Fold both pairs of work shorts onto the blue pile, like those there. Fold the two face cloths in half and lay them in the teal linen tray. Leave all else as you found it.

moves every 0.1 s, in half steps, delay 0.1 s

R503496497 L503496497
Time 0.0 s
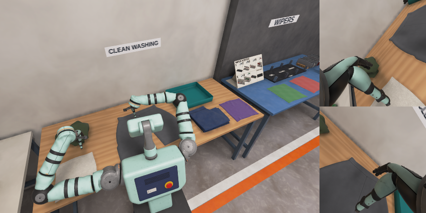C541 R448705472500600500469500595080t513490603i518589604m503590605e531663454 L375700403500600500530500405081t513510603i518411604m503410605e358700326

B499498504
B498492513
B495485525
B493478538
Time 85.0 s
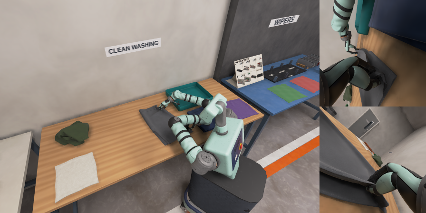C541 R501756534459590487422457455004t512531605i518546605m504547605e604735529 L556757474457587475549500413015t513474605i518447605m504447605e523697433

R500496500500500500500t500485500i500513500m500514500 Lt500513500i500486500m500487500
Rt499483500i500514501m500516500 Lt501513500i500485500m500487500
Rt499484500i500514501m500516500 Li500490500
hold
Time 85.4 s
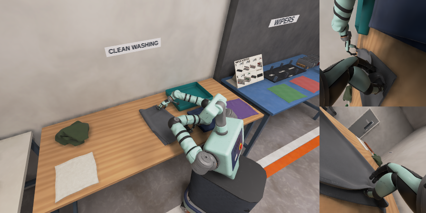C541 R500756535459590486422457455032t513518605i517563605m503562605e603735529 L556757475457587475549500413042t512488605i518433606m503433606e523698433

Rt500494500m500505500
Lt500501500
hold
R503496497
R514492504500500497500 L504488499502500499500
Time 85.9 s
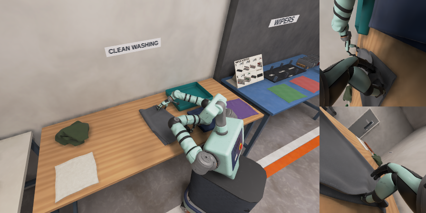C541 R500756535459590486422457455052t513507605i517572605m503572605e603735529 L556757475457587475549500413052t513493605i518428606m503429605e523698433

R525488511502500496500 L510478502503500495500
R530488511 L513474503505500493500
R530488511502500496500 L510474502505500493500
R529488513503500495500 L510474502503500495500
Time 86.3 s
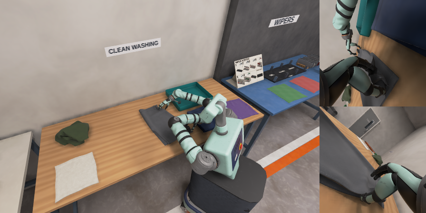C541 R506755537461591487421459454052t513507605i517572605m503572605e608733531 L558753476460589477549500413052t513493605i518428606m503429605e522695433

R529484513503500495500t500498500i500501500m500502500 L507472502504500492500t500502500i500499500m500498500
R527466504502506490500 L492460496507500489500
R523448497504512486500t500497500i500502500m500502500 L474448490509500485500t500503500i500497500m500497500
R521440493504514483500i500502500m500502500 L467444488510500484500
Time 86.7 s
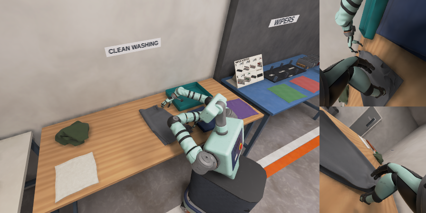C541 R511751540465593490418464455054t513506605i517573605m503573605e612730532 L559747476465592480549500413054t513494605i518427606m503427605e520693431

R519438492504514483500t500497500i500503500m500503500 L464446488510500484500t500503500i500497500m500497500
R522440492504512483500 L465446490509500482500e448508462
R523442494503514485500t500498500i500502500m500502500 L463448489507500484500i500498500m500498500e450514461
R521456493501516489500 L446464488507500489500e445524455
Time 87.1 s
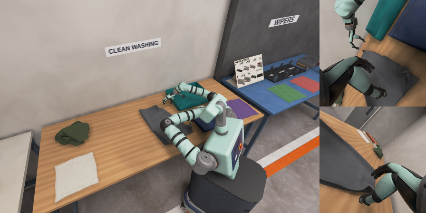C541 R516739539476597497410477464060t513503605i518576606m503576605e616718535 L551736474478597488549500413060t513497605i518424606m503424605e508691422

R521472493498518491500t500499500i500501500m500501500e515468503 L426480486505500493500t500501500m500499500e441538447
R519480492498518494500t500499500i500501500 L418486485503498495500e444546445
R521480493499518493500t500499500i500501500m500501500 L418486485503498495500t500502500i500499500m500499500
R522480492499518493500t500499500i500501500m500501500 L418486485503500495500t500501500
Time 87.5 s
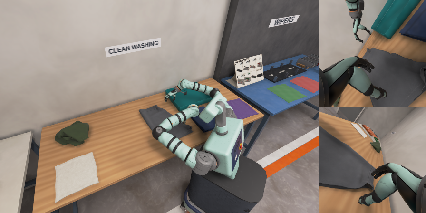C541 R521732539483599500404483477063t513502605i518577606m503577605e620710536 L536730472485599492549500413063t513498605i518423606m503423605e495697411

R522478492498520494500t500499500i500501500m500501500 L416486486503500495500t500501500i500499500m500498500
R521480493498520494500t500499500i500501500m500501500 L418486485502500496500e471548449
R521480493498518494500t500499500i500501500m500501500 L418486485502500496500t500501500i500499500
R522478492498518494500t500499500i500501500m500501500 L416486486503500495500
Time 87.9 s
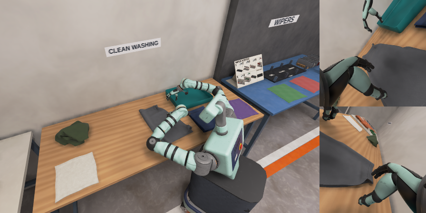C541 R526728538488599501401488492065t512501605i518578606m503578605e625705536 L518728469490599494549500413065t513500605i518422606m503421605e487707398

R522480492499518493500t500499500i500501500m500501500 L418486485505500496500t500501500i500498500m500499500
R521480493499518493500i500501500m500501500 L418488485505498496500
R521478493498520494500t500499500i500501500m500502500 L418486485503498495500t500501500e493534469
R521480493498520494500m500501500 L418486485503500495500
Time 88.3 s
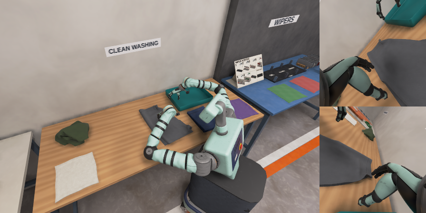C541 R530724537493600501400493506067t512499605i518579606m503579605e628700535 L499725467494600497549500413068t513501605i518420606m503421605e483714388

R522480495498518494500t500499500i500501500m500501500 L418486485505500496500t500501500i500499500m500499500
R521480493499518493500 L418486485505500496500t500501500
R521480493499518493500 L425488487505500496500
R513486494499510496500 L454492491
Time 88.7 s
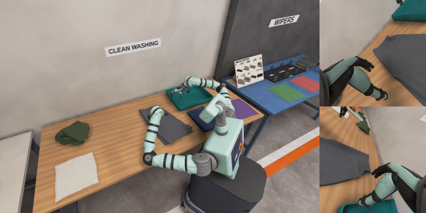C541 R535721536498600501402498521069t512498605i518580606m503580605e630696535 L480723464499600499549500413070t513502605i518419606m503420605e482718382

L488496495500498500500
L502496499
hold
R499500496500502500500i500501500 L503498500t500499500i500501500
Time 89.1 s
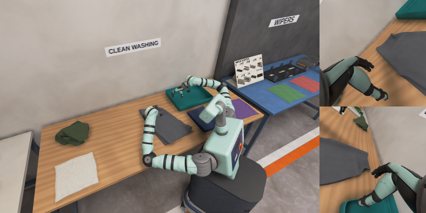C541 R537719536500600500403500526069t512498605i518580606m503580605e631695534 L474722463500600500550500413070t513502605i518419606m503420605e482719381

R494512484500512500500i500499500 L506512511t500496501i499502501m500501500
R491528474500524500500t500501500m500499500 L508526522t500499500i500501500
R489536470500528500500t500504500m500498500 L509532526t500496500i500502500m500502500
R487534469500528500500t500502500i500499500 L509532526t500488501i500507501m500504500e512530527
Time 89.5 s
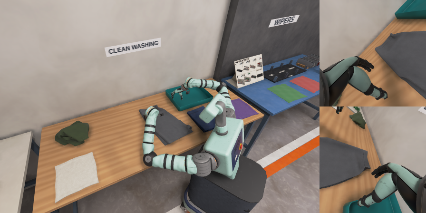C541 R536723533500600500406500535069t512498605i518580606m503580605e630695535 L475725466500600500550500413067t513500605i518420606m503420605e483721383

R489534468500528500500t500503500i500499500 L509532526t500500499i500501500m500501500e514530527
R489534468500528500500t500508500i500495500m500497500 L509532526t500495500i500503500m500503500
R489534468500530500500t500501500i500501500m500499500 L509530526t500505499i500496499m501500500
R489536468500530500500t500505500i500497500m500497500 L509532526t500500499m500501500
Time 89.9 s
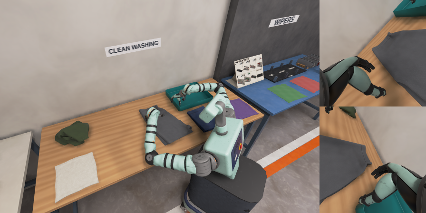C541 R533732527500600500416500555062t513503605i518578606m503578605e624697535 L477733472500600500550500413059t513495605i518424606m503423605e485726388

R486534467500528500500t500497500i500499500m500499500 L509532526t500503500i500500499
R486534467500528500500t500498500i500499500m500499500 L509532526t500501500i500501500m500501500
R489534468500528500500i500499500 L510530528i500503500
R489534468500528500500t500500499m500499500 L507530528t500499500m500502500
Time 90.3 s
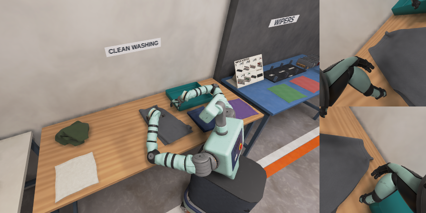C541 R530740520500600500431500572059t512504605i518576606m503576605e615699535 L478741479500600500550500413061t513497605i518423605m503424605e488730392

R489534468500530500500t500503500 L509532526t500497500m500501500
R489536470500528500500t500501500m500499500 L509532524t501489500i500506500m500504500
R493536482500516500500 L506534513t500498500i500501500m500501500
R499538493t500499500 L503538503t500503500
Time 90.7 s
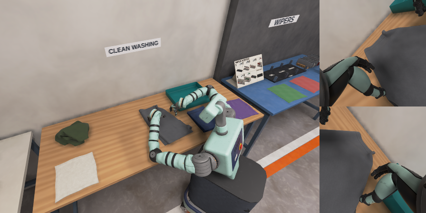C541 R527749514500600500448500585058t513505604i518575606m503575605e604701533 L480749485500600500550500413055t513493605i518426606m503426605e491733397

R503540497 L502538499m500498500
R502536496500500500500 L502536499m500499500
R500526497 L500526497
R502516499 L502514496
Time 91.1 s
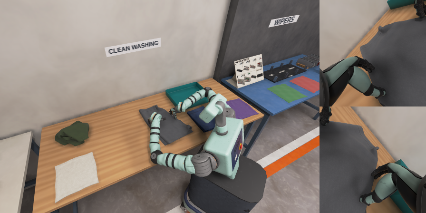C541 R527758513500600500450500587058t512504604i518575606m503575605e602706533 L480758486500600500550500413057t513496605i518426606m503426605e493738396

R502510499 L503510497
R500508497 L502510499
R500504497
L500504497m500499500
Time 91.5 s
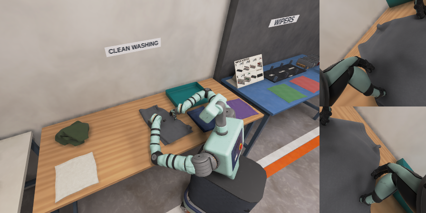C541 R527761513500600500450500587058t512504604i518575606m503575605e602708533 L480761486500600501550501413058t513496605i518426606m504426605e493740395

Ri500499500
R502500499
Lm500498501
Rt500502500i500497500m500497500 Li500499500m500500501
Rt501510500i500495500 Lt500491500i500505500m500503500
Rt501522498i500487499m500493499 Lt501480498i500512499m500506499
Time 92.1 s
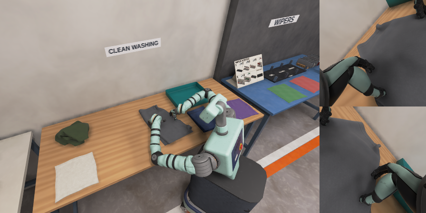C541 R527761513500600500450499587057t513505604i518574605m503574605e602708533 L480761486500600500550500413057t513496605i518426606m504427605e493740395

Rt502528496i500482499m500490499 Lt502472496i499518499m500509499
Rt502525495i500483498m500489499 Lt502471493i499520497m500513498
Rt501512497m500490499 Lt501483496m500512499
Rt500503499i500494499m500494500 Lt500495498i500508498
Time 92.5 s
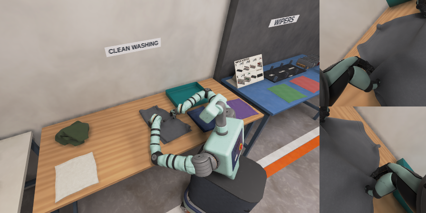C541 R527761513500600500450500587018t514530602i518558604m503563604e602708533 L480762486500600500550500413016t514469601i517442604m504438603e493740395

Rt499494501i500501500m500500501 Lt499505501i500499500m500500501
Rt499485503i500508501m500506501 Lt499515503i501492501m500493501
Rt499482503i500511501m500508501 Lt499519503i501489501m500491501
Rt499484502i500511501m500507501 Lt499518502i501489501m500491501
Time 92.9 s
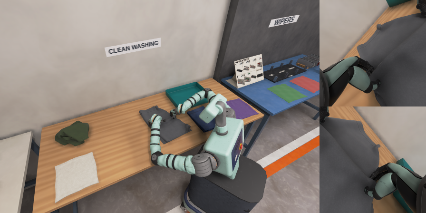C541 R527761513500600500450500587027t513522603i518560605m503563605e602708533 L480762486500600500550500413025t513477603i517440604m504438604e493740395

Rt499487501i500509501m500505501 Lt499514501i500491501m499493501
Rt499490500i500506500m500504500 Lt500511500i500493500m499495501
Ri500504500 Li500495500
Rt500503500i500500499m501500500 Lt500499500i500499500m500499501
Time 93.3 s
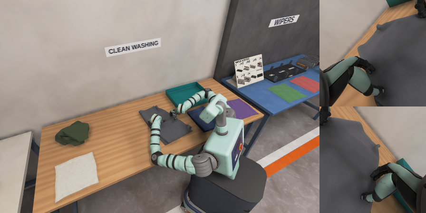C541 R527761513500600500450500587048t512508605i518569605m503569605e602708533 L480761486500600500550500413048t512492604i518431605m503431605e493740395

Rt501517498i500491499m500495499 Lt501488499i500506500m500502500
Rt502530494i500483498m500490499 Lt502475496i500515498m500506499
Rt504537488i499477496m500488498 Lt503465491i499522496m500511498
Rt503527490i499481496m500488498 Lt503468488i499522494m500512497
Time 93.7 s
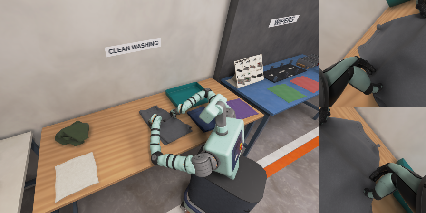C541 R527761513500600500450500587020t513527602i518558604m504563604e602708533 L480762486500600500550500413028t514477603i518439604m503435604e493740395

Rt501510497i500490498 Lt501482494i500514497m500510499
Rt501504500i500494499m500495500 Lt500492497i500508498
Rt500496502i500499500m500499501 Lt499501501i500502500m500501501
Rt499486504i500505501m500503501 Lt498513504i500495501m500496501
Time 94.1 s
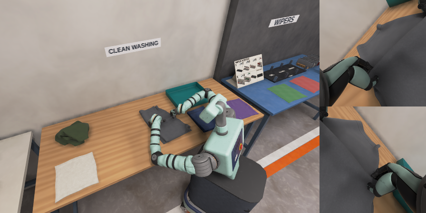C541 R527761513500600500450500587005t514536600i518553604m503556604e602708533 L480762486500600500550500413005t515463600i517447603m503444603e493740395

Rt499482504i500508501m500505501 Lt497519505i500492502m500495502
Rt499483503i500509501m500505501 Lt498518504i501491502m500495502
Rt499487501i500508501m500504501 Lt498515502i501493502m500496502
Rt500490501i500506501m500503501 Lt499511501i501494501
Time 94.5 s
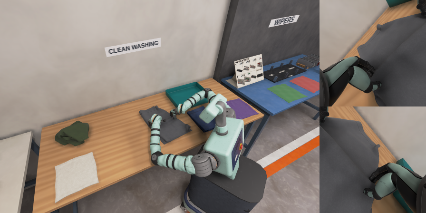C541 R527761513500600500450500587027t513520604i517560605m503560605e602708533 L480761486500600500550500413027t513480604i518441605m503440605e493740395

Rm500503501 Lt499508500m500497500
Li500496500
Ri501502500 Lt500503500
Rt500501500i501500500m500500499 Lt500498500i499500500m500500501
Rt501513498i500493499m500496499 Lt501487498i499508498m500504499
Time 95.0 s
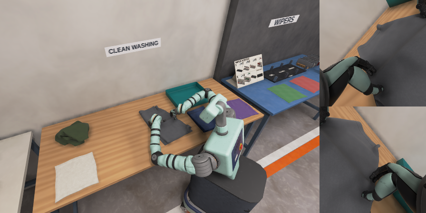C541 R527761513500600500450500587036t513514605i518563605m503562606e602708533 L480761486500600500550500413037t512487605i518438605m503437605e493740395

Rt502527493i499484496m500491498 Lt503473493i499517496m500508498
Rt504537485i499477492m500487496 Lt504463486i500524492m500512496
Rt503529487i499480493m500488497 Lt503470487i500520493m500512497
Rt502516493i500487496 Lt502481491
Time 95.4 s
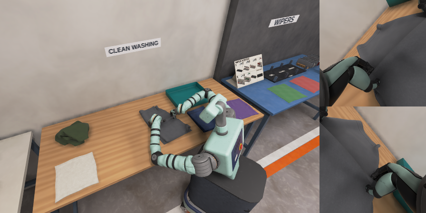C541 R527762513500600500450500587005t514534600i517550603m503554603e602708533 L480762486500600500550500413007t515467600i517450603m503445603e493740395

Rt501510496i500491497m500495499 Lt501487495i498512496m500505499
Rt501508498i500492498 Lt500491497i498509498m501503500
Rt500505499i500494499m500496500 Lt499494498i499508498
Rt501508498i500492498m501495499 Lt500492497i500510497m500504500
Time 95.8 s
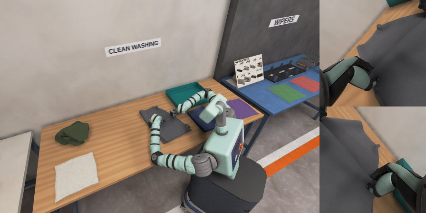C541 R527761513500600500450500587004t514535601i517550603m503552604e602708533 L480762486500600500550500413004t515466601i517450604m503449603e493740395

Rt501507498m501494499 Lt500493498i500509498m500503500
Rt501513495i499488496m500492498 Lt501487495i499512496m500505499
Rt501516493i499487495m500492497 Lt501481491i499516493m500507497
Rt502523488i499482492m500489495 Lt502475487i499520490m500510496
Rt503526485i499480490m501488494 Lt503474486i500521490
Rt504526485i500479490 Lt503473485i499522489m501509496
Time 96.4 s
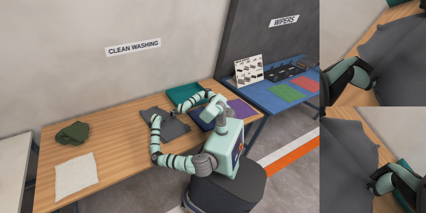C541 R527761513500600500450500587002t513535602i515549604m503551605e602708533 L480761486500600500550500413002t514466602i517451604m503452604e493740395

Rt504526485m501488494 Lm501510496
Lt503473485i499523489
Rt503527484i499478489m500487494 Lt503472484
Lm500511495
Li498524488
hold
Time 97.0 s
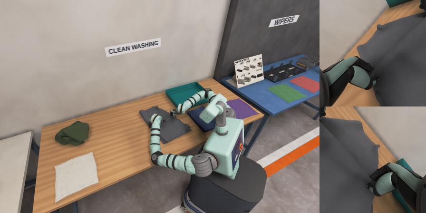C541 R527761513500600500450500587002t514535602i518549605m502550605e602708533 L480761486500600500550500413001t515466602i518451605m503452604e493740395

hold
R500494497 L500496497m501511495
R500488497 L500488497
R502482499 L500482497t503470483i498524488
R502476499m502488494 L502476496
